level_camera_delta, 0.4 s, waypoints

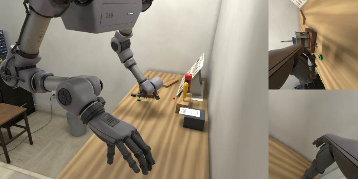R -3 371 381, 25 93 -25, 85 -34 -40, 96, tips 15 -12 123, 26 105 124, 5 106 125, -16 106 122, -40 102 103. L 47 605 1231, -72 66 21, -35 -9 -93, 0, tips 14 -39 108, 21 -50 109, 5 -44 67, -12 -41 59, -27 -39 54. Base. Camera 658, 1 41 91, 100 -3 0

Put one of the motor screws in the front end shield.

R500500500 L485485523488534544500t502497499i500504498m500500502r500500501l500500501
